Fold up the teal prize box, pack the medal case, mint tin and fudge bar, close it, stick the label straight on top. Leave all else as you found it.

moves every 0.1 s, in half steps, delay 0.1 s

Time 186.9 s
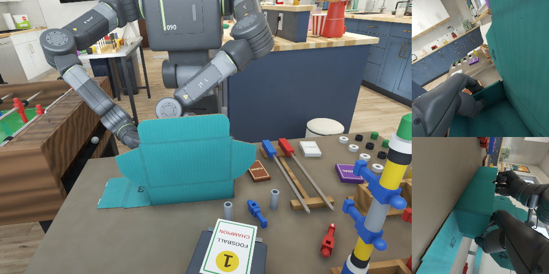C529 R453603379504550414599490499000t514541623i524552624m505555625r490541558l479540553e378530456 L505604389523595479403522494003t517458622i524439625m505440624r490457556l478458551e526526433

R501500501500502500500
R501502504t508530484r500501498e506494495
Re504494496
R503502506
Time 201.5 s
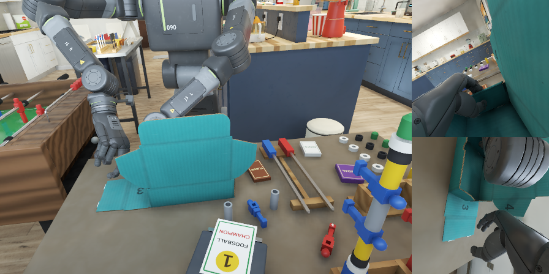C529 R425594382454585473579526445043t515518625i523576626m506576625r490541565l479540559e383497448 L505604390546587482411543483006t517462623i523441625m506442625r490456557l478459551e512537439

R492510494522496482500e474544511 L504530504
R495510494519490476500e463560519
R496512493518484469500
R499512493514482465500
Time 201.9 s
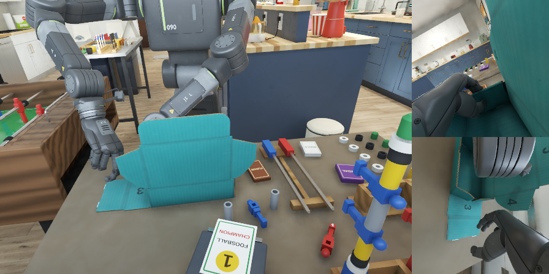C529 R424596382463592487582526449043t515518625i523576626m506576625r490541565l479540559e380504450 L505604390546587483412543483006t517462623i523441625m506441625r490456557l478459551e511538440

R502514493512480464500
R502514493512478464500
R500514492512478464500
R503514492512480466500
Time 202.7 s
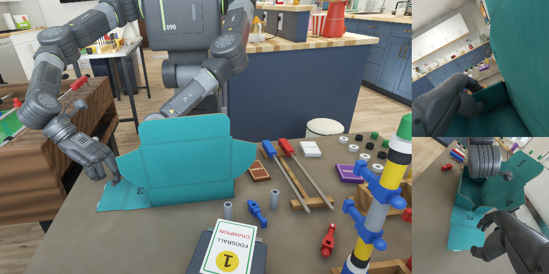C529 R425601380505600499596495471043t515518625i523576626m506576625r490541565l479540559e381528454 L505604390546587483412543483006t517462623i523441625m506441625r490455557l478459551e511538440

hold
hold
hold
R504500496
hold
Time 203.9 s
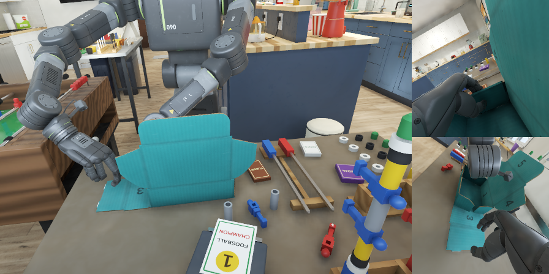C529 R425601380505600499596495472043t515518625i523576626m506576625r490541565l479540559e381528454 L505604390546587483412544483006t517462623i523441625m506441625r490455558l478459551e511539440

Lt500496499i500502499m500502499
L504530504t500501500i500500499m499500500r501500500e491524514
Lt500502500i500499500m500499500r501500500
Lt500502500i500499500m500499500
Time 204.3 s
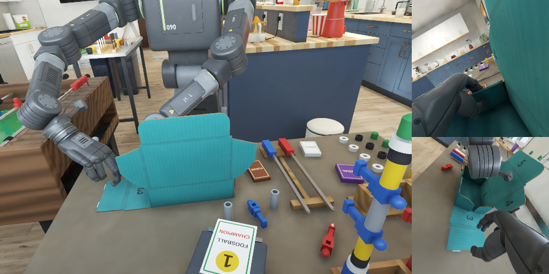C529 R425601380505600499596495472043t515518625i523576626m506576625r490541565l479540559e381528454 L505605390546587483412544483007t517462623i523439625m506440625r489455558l478459551e511540441

Lt500502500r500501500
Li500499500m500499500
Lt500503500i500498500m500498500
hold
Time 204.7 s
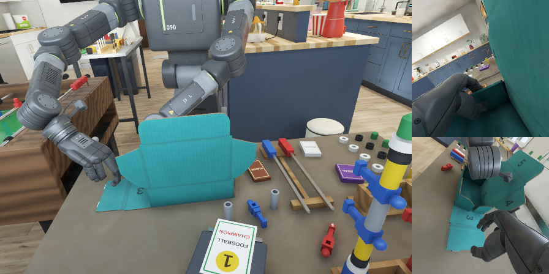C529 R425601380505600499596495472043t515518625i523576626m506576625r490541565l479540559e381528454 L505605390547587484412544483011t517464623i523438625m506438625r489455558l478459551e511541441

Li500499500r500501499
Li500501500
hold
Lr501502499
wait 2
L503518503t499503500i500498500m500498500r501503501l500501501e500500500
L504508504t499505501i500497500m500497500r501504503l501502503e503482489
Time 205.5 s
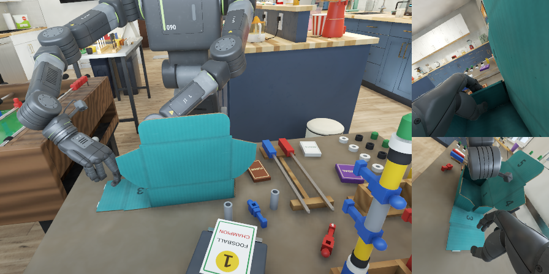C529 R425601380505600499596495472043t515518625i523576626m506576625r490541565l479540559e381528454 L505605390547587484412544483015t517467623i523437625m506437625r489455558l478459551e511541441

L504498504t499505501i500496500m500497500r501506505l501501505e505472485
L504490504t499504501m500498500r501503505l501501504e506474486
R503496503 L504488504r500502506e505484490
Lt499502500r500501505l500500502
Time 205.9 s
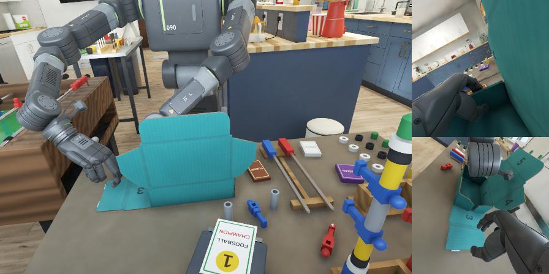C529 R425602379505600499596495472043t515518625i523576626m506576625r490541565l479540559e381528454 L505604390546587483412543483023t516472624i523433625m506433625r491461563l479460555e512536438

Lr499500502l500500502
Lr500499500
Lr500499500l500500502
Rt500499500i500502500m500499500 Lr500499500
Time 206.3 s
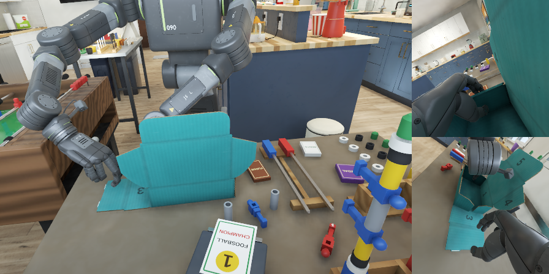C529 R425601380505600499596495472043t515518625i523576626m506576625r490541565l479540559e380528454 L505603390546587482412543482026t515474624i523433625m506433625r490461566l479461558e513535438

Rt500493501i499509501m499490495
Rt500482501i496519501m499475479
Rt500475499i494522499m499470460
Rt500478497i494520497m500481462
Rm500493476
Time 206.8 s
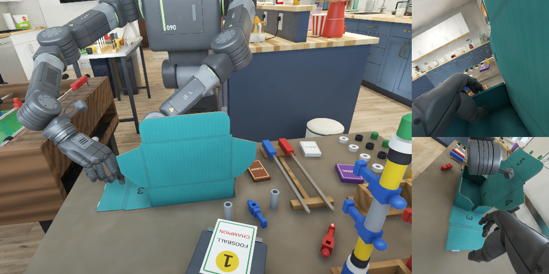C529 R425601380505600499596495472057t515501626i520594627m505551603r490541565l479540559e380528454 L505603390546587482412543482026t515474624i523433625m506433625r490460566l478461559e512535438

Ri497505498m501498490
Ri499501500m501499494
Rm501500495
hold
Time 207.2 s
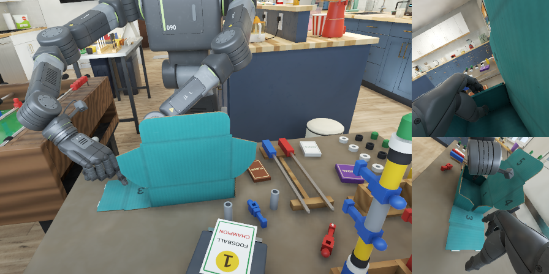C529 R425601380505600499596495472070t515488623i515604624m506543577r490541565l479540559e380528454 L505603390546587482412543482026t515474624i523433625m506433625r490460566l478461559e512535438

R501500501t500510501i500495501 L503492503t500501500i500499500m500499500
R501502501t500515502i500489502 L504476502e505472487
R500504500t500515498i499485500 L507460502t500502500i500498500m500498500e510452479
R500506500t500513491i500487494 L507452502e509444478
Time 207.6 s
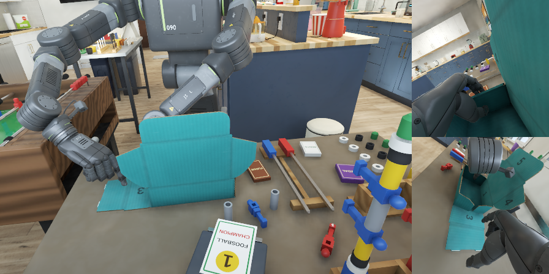C529 R425602380505600499596495472060t515497624i515600625m506544574r490541565l479540559e381528454 L505602391546587482412543482027t515474624i523432625m506432625r490460566l478461559e513533437

R500506500500498500500t501512484i500488488 L507456504501504501500t500504500i500496500m500495500e518448481
R500506500t501510486i501488484 L503466506504518507500t500505500i500495500m500494500e532452481
R500506500t500505491i500494490 L498478507507530513500e547454483
R500506500t500504496i501497494 L497482508507536516500m500498500
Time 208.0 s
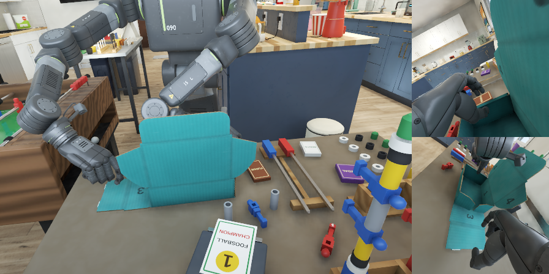C529 R425603379505600499596495473033t516514610i516580613m506544574r490541565l479540559e382529453 L506594391544588480410542486035t515478624i523428625m506428625r490460566l478461559e517522433

R500506500t500502500i500499500 L497484508507536516500i500499500
R500506500t500500499i500500499 L497482508507536516500
R499508501t500503499i500498499 L497484506507538516500
R499508501t500508498i501494497m500500497r500500498l500500498 L497484506507538519500
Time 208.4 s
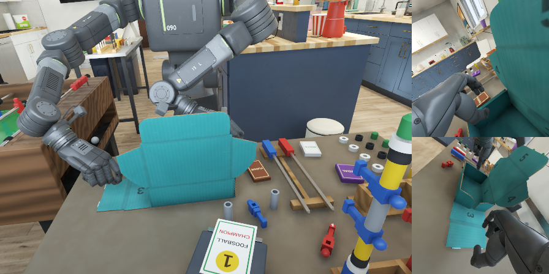C529 R425605379505600499596495472028t516517607i516577609m506544574r490541565l479540559e384530453 L504591392529592475406532511039t515480624i524426625m506426625r490460566l478461559e528515430

R497506500t500501500i500499500m499500500r500499501l500499500 L496484507507538519500
R500504500500498500500t500497501m500500501 L496482507507536516500e552462503
R500504500 L496484507507538516500e548464504
R500506500t500498500 L497486506507538516500e551472507
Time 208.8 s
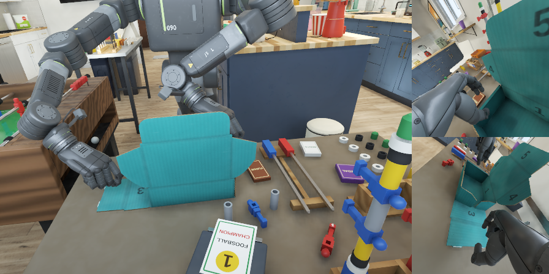C529 R424607378505600499596495473025t516520606i516575607m506544574r490540566l479539559e386531453 L503588393512596474409520535040t515480624i524426625m506426625r490460566l478461559e538508430

R499508501i500501500 L496488507507538513500e556488510
R500506500 L494488503505538511500e556500513
R500506500 L493492501505538509500
R500506500499498501500 L493496501505540506500
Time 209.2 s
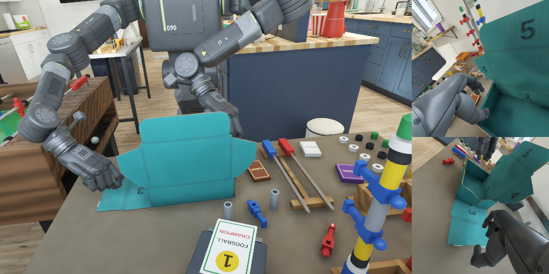C529 R424608378505600499596495473027t516518606i516576608m506544574r490540566l479539559e388533452 L501586394497597478420511558040t515480624i524426625m506426625r490460566l478461559e549504432

R499506501 L492500500503540503500
L490504498503540500500
L489504497503540500500
L489504497503542500500e521486508
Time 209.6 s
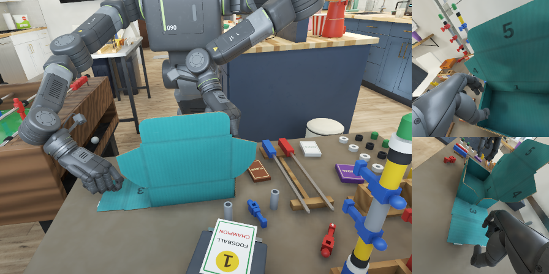C529 R423610378504600499597495474027t516518606i516577608m506544574r490540566l479539559e389533452 L499586393489598482438507578040t515480624i524426625m506426625r490460566l478461559e556503434

L490504498503542500500
L490504498501542499500
L489504497501540499500
L489504497501540499500e524506511
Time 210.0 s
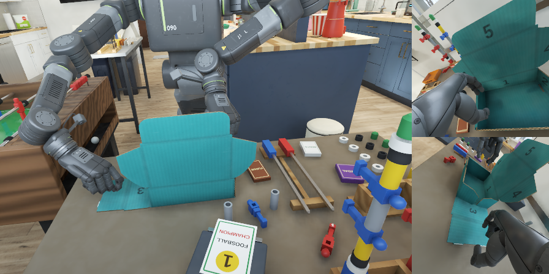C529 R423610378504600499597495474027t516518606i516577608m506544574r490540566l479539559e389533452 L497588393485598488462505592040t515480624i524426625m506426625r490460566l478461559e560501436

L489504497503540500500e528510512
L489504497503542500500e525506512
L489504497503542500500
L489502497501542499500
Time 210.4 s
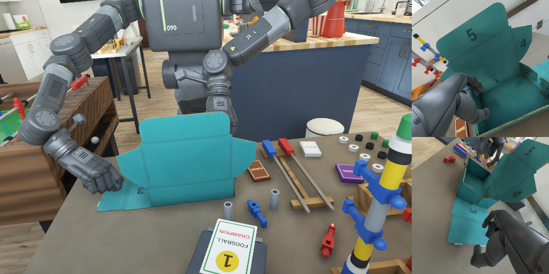C529 R423610378504600499597495474027t516518606i516577608m506544574r490540566l479539559e389533452 L494589392484598494488504599040t515480624i524426625m506426625r490460566l478461559e565502438

L489504497503540497500e510500505
L487504495503540497500e510504505
L487504495503540500500e506504503
L489504497503542500500e501500501
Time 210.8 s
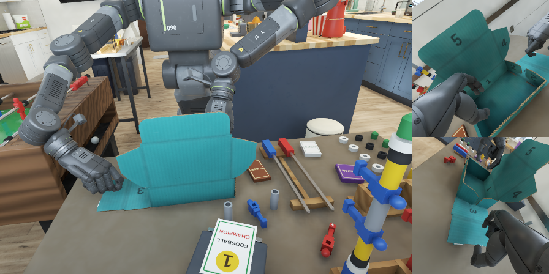C529 R424610378504600499597495474027t516518606i516577608m506544574r490540566l479539559e389533452 L492590391484599501516502599040t515480624i524426625m506426625r490460566l478461559e567501439

L490512498503538500500e494504497
L492530500501530499500
L493554501500520500500
L496576501500510500500
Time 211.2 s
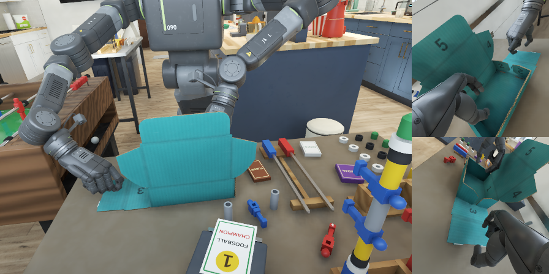C529 R424610378504600499597495474027t516518606i516577608m506544574r490540566l479539559e389533452 L490593391485599506540500592040t515480624i524426625m506426625r490460566l478461559e566502439

L499582501
L501570501
L501550501
L501536501
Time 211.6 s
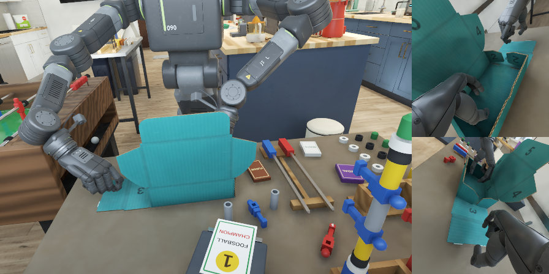C529 R423610378504600499597495474027t516518606i516577608m506544574r490540566l479539559e389533452 L489608391486599507544500590040t515480624i524426625m506426625r490460566l478461559e564513438

L499528501
hold
hold
L503518506m500497502
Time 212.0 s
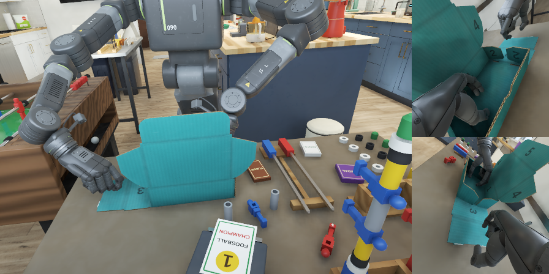C529 R423609378504600499597495474027t516518606i516577608m506544574r490540566l479539559e389533452 L489611390485599506544501590039t515481624i524426625m506428624r490460566l478461559e563517438

hold
Lm500496502
Lm500495502
Lm500495503
R499496501
Lm500494503
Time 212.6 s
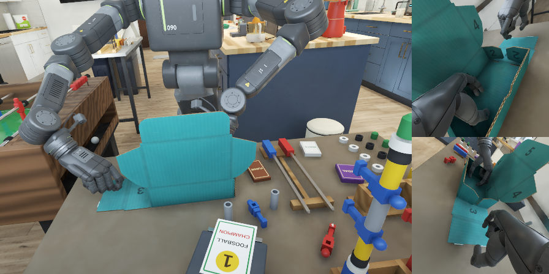C529 R424610378504600499597495474027t516518606i516577608m506544574r490540566l479539559e390533452 L489611390486599506544500590040t515481624i524426625m506428624r490460566l478461559e562517438

Lt501498500
Lt501498501m500493504
Lm500492504
R500500500
R500514500 Lt501498500
R499530499 Lm501491503
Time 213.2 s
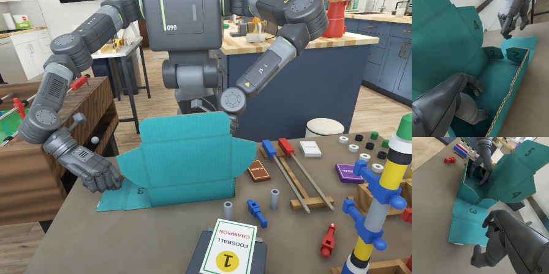C529 R423609378504600499597495474027t516518606i516577608m506544574r490540566l479539559e389533452 L489611390486599506544501590039t515481625i524426625m506428625r490460566l478461559e563517438

R500538500 Lm501490503
R501534499 L503520506
R503522500
Lm500489503
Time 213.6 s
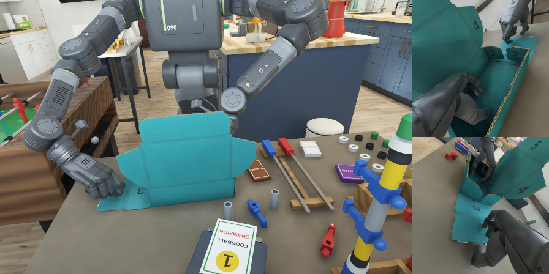C529 R423615378505600499597495474027t516518606i516577608m506544574r490540566l479539559e396537451 L489611390486599506544501590039t515481625i524426625m507428625r490460566l478461559e563517438

R504504502500500500500
R511504503 Lm500488503
R517504503 Lt501498499
R518502502 Lm500488504
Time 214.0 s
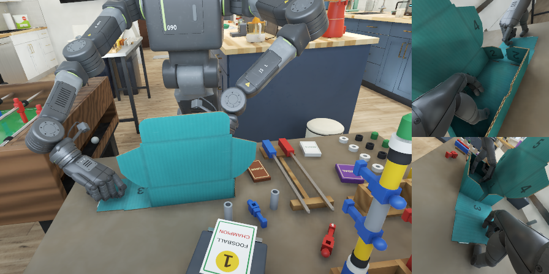C529 R424616378505600498596495474027t516518606i516575607m506544574r490540566l479539559e398538451 L489611390486599506544501590039t515481625i524426625m506427625r490460566l478461559e563517438

R514496500500500500500 Lm500488504
R513486502500500497500i500502502 Lm500487504
R513478502499500490500
R511470500496500484500i500501500 Lt501499500m501485504
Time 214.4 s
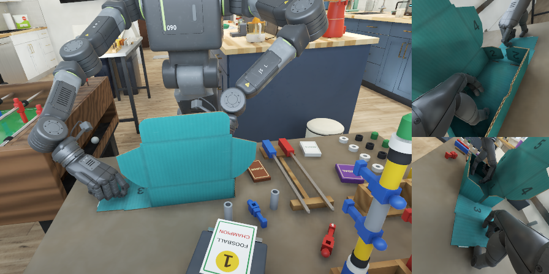C529 R426616379505600498596495474029t515516607i516576608m506544574r490540566l479539559e395537452 L489611390485599505544502590038t515480624i524426625m506428624r490460566l478461559e563518438

R513466502494500476500t502502499i500499499e469498510
R517460503492500469500t503503498 Lt501500501m501484505
R524458505492500469500
R532460505494500476500t503504498 Lm501483505
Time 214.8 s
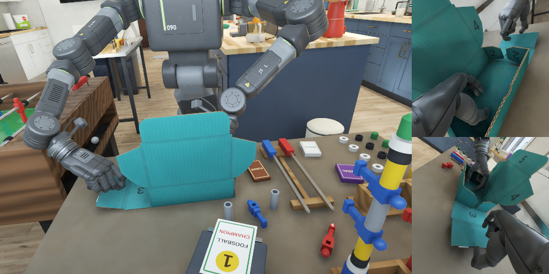C529 R427610379518598495595481474030t515515608i516576608m506544574r490540566l479539559e389537454 L489611390486599505544502590038t515480624i524426625m506428624r490460566l478461559e563518438

R545468507498498486500
R556476507499498493500t502502499i500498500 Lt500501500
R551494507499496499500t501503500m500500499r500501499 Lm501482504
R537516507498494504500t500504500i501494499m500500497r500501498l500501498 Lt500502500
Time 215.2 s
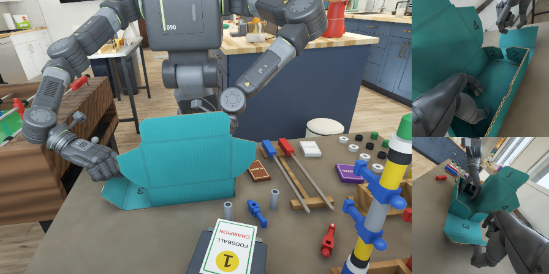C529 R432602379529595492592470475026t516518606i516576608m506544574r490540566l479539559e384536456 L489611390486599505543502590037t515479624i524426625m506427625r490460566l478461559e563517438

R523532503496490507500t500505500i501494498r500500497l501500497 Lm501482504
R518538505496488507500t500505500i501494498m500500497r500500497l501500497 Lt500503500m501482504
R514540503497492506500t499504501i500495499m500500497r500500497l501500497
Rt498493503i499503502m500500503r500500502l500500502 Lt500503500
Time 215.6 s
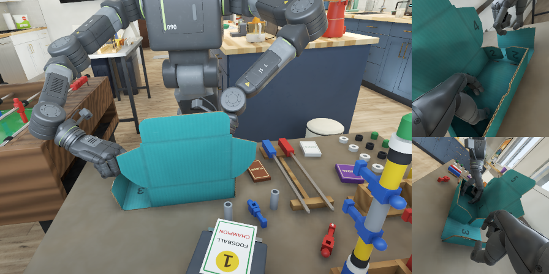C529 R436601380526596490594473481014t519528603i517569606m506544571r490540563l479539557e385536455 L490611391486599505543502590039t515480624i524426625m506425625r490460566l478461559e563518439

Rt497488505i499505502r500500502
R503502497499500499500t498491502r500501503
Rr500500502l500500502 Lm501481504
R500498500t500498501 Lt499501500
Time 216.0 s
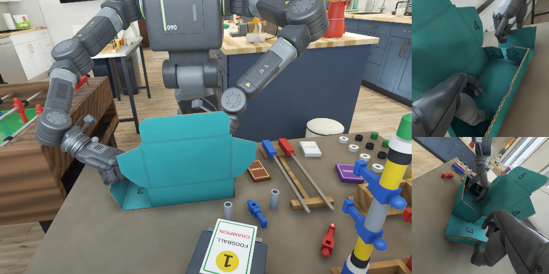C529 R437606380524597491595474482024t516519607i517572608m506544574r490540565l479539559e387538455 L489611390485599505543502590040t516482624i524426625m507427625r490460566l478461559e563518439

Rt501500501 Lt499501501
R499500499t501502500 Lt498501501m501480504
Rt501503499 Lt498500501m500480504
Rt501503499
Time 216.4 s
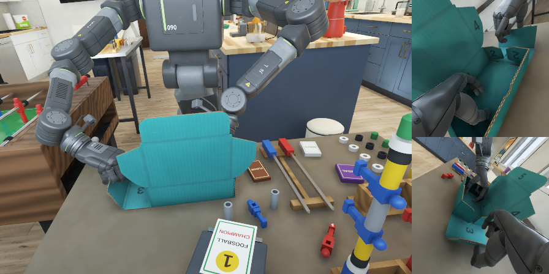C529 R437606380524597490595474483026t516517608i517573608m506544574r490540566l479539560e387538455 L489611390485599505543502590041t516481625i524426625m507426625r490460566l478461559e563518439

R500500497t501503499
Lt499500500
Rt501503499
Lt499499499m501485503
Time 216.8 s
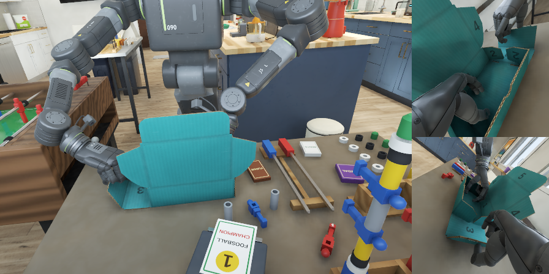C529 R437606380524597490595474482023t516520607i517573608m506544574r490540566l479539560e387538455 L489611390485599505543502590043t515482625i524426625m506422626r490460566l478461559e563517438

Lm501488503
hold
Rt500501500i500498500 Lt500496499i500501500m500497501
R497500500500498500500t500502500i500498499 Lt501492499i500503500m500503500r500499498l500500499
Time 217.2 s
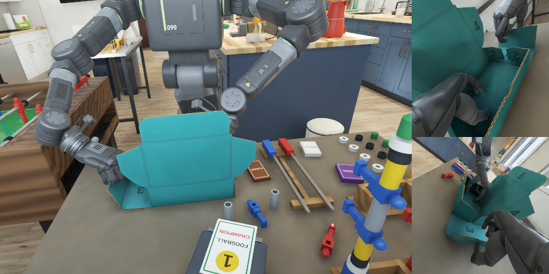C529 R437606380524597490595474482022t517521606i517573608m506544574r490540566l479539560e387538455 L489611390485599504543503590043t514481624i524426625m507420626r490460566l478461559e564518439

R494502500500496500500t500507499i501494498m500500498r500500498l500501498 Lt501487498i500505499m499507499r500500497l501500497
R493502501500496500500t501512497i502489496m500500497r500500497l501500497 Lt502485498i499505499m499508499r500500497
R494502503500494500500t501515496i502487495m500500497r500500497l501500497 Lt501491498r500500497
R496500501t501514496m500500497r500500497l501501497 Lt500501500i500500501r500500497l501500498
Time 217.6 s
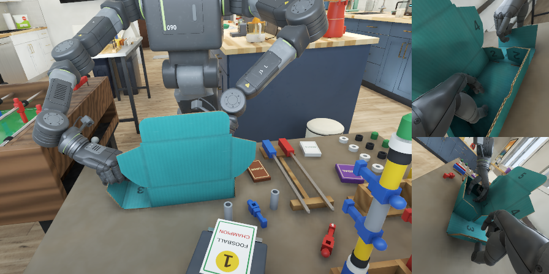C529 R436607380524597491595474484015t517525606i518566605m506544572r490540565l479539558e388538455 L489611389485599505544502590029t515470623i523431624m506422624r490460564l479461557e563518438

R497498503500494500500m500500497r500500497l501500497 Lt499506501i501498500m500504501r500500497l500500498
R500498503500496500500t501510497i500500501m500500497r500500497l500500498 Lt499508502i501497501m500502502r500500497l500500498
R500498503500494500500t501509496i500500501m500500497r500500497l500500498 Lt499508502i500497500r500499498l500499499
R499500501t501507496i500501501m500500497r500501497l500500498 Lt499508502m501499502
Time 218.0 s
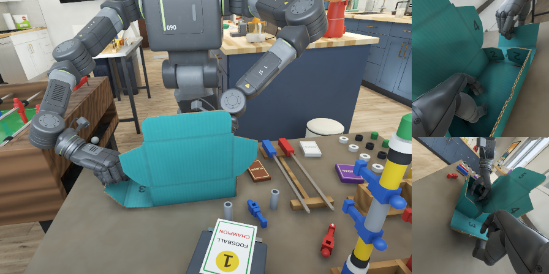C529 R434607380524597492596475488005t517531605i519557602m507544569r490541562l479539555e389538454 L489612389485599505544502590026t516469622i524430625m506426623r490460560l479461554e563518438

R496500501500496500500t501507496i500499500m500500497l500501498 Lt499508502r499499501l500500501
R497500503500496500500t500504497i499500500m500500497r500501498l500501498 Lt499508501i500499500r499500502l500500502
R497500503500494500500t500506496i500498499m500500497r500501498 Lm500498502r500500503l500501503
Rt501507496i501496499m500500497r500501498l500501499 Lt499508501
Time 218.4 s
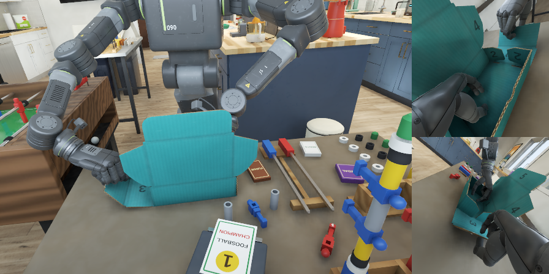C529 R433607381524597492596475491001t518535604i519557603m507545566r490543558l479540552e391538453 L489612389485599505543502590029t516471623i523428625m506426623r490459561l479460555e563517438

R500498503t502516492i502488496r500500498l500501499 Li500499500r500500502
Ri502489497l500501499 Ll500500501
R501498501t502517492i501490497 Lr500500501
Rt503518491i502489496 Lr500500501l501500501
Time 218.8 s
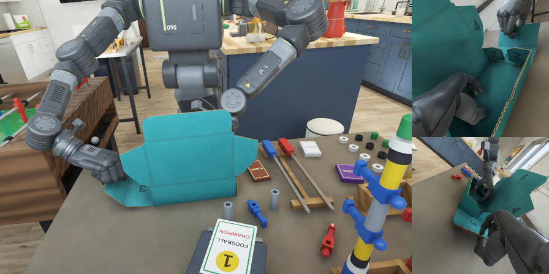C529 R433607381525597492597475493000t518536604i520553603m507546563r490543556l478542551e392538453 L489611389485599505543502590034t515475623i523427625m506426623r490460563l478461557e563517438

Rt503519489i502489494 Lt500504501
Lr500500501
R500498500501500501500
R506482500503500511500
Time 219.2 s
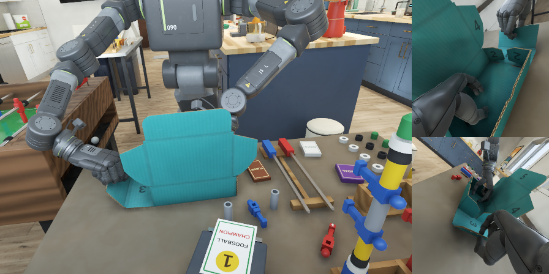C529 R433607381525597492596475493000t517537606i520553605m507545562r490543556l478542550e392538453 L489611389485599506544501590035t515476623i523426625m506426624r490460564l479461558e563517438

R516464502504502524500e460458496 Lt500503501
R525452504502502531500e458442493 Lr500500499
R532452505502502531500e476438487
R541454505503502530500
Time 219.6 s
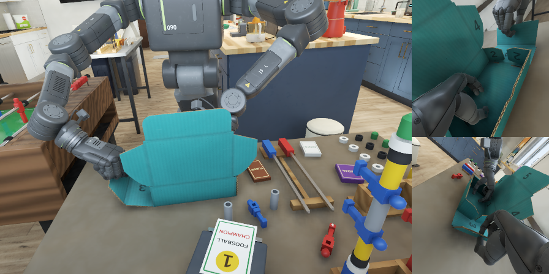C529 R435603381513599494599487492000t517537607i520553605m507545562r490543556l478542550e387531452 L489611389486599506544501590035t515476623i523426625m506426624r490459564l479461558e563517438

R545458507503504530500
R552462506503502530500
R554470507503502530500 Lt500504501
R556478507503502530500t504519486 Lr500500501
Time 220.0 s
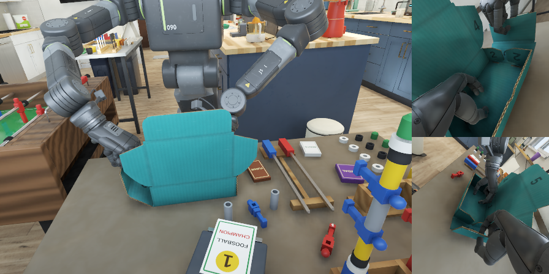C529 R442595382492600495599507491000t517537607i520551604m507546562r490543556l478542550e388521448 L489611389486599506544501590035t515476623i523426625m506426624r490460564l479461558e563517438

R559484507503504530500t504520485i502491494
R562490507505504528500
R559496507505504528500i502492495e581476478
R525502504504502510500t504522484e539492488
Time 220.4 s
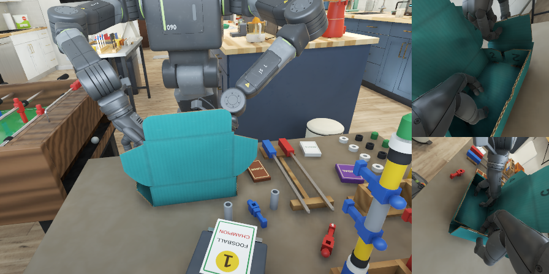C529 R451591383473596496596527490000t517535608i520550604m507545562r490544555l478542550e399513444 L489611390486599506544501590035t515476623i523426625m506426624r490460565l479461558e562517438

R483506497503502489500t504522483e479510506 Ll500500501
R446512493501502472500e434530518
R435518493501502466500e427540525
R435522493500500465500e436546525
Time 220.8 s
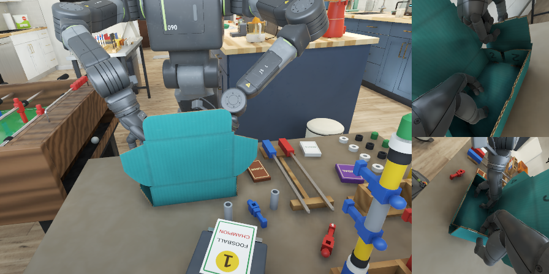C529 R451591383473596496596526491000t517535608i520550604m507545562r490544556l478542550e398513444 L489611390485599506544501590035t515476623i523426625m506426624r490460565l479461559e562517438

R441526493501500466500t503519487i501493496
R458518496499502476500t501508495i500497499
R479508498t500499500i500499500
Rt500498500i500500501
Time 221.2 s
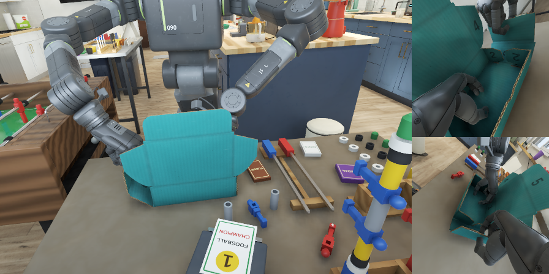C529 R441595382494600495599506491000t517536608i520551604m507545562r490543556l478542550e388521448 L489611389486599506544501590035t515477624i523426625m506427624r490460565l479461559e563517438

Rt500498500i500501500
Rt500498500i499502500
Rt500496499i499505500
Rt501496499i499508502m500499505r500497503l500499501
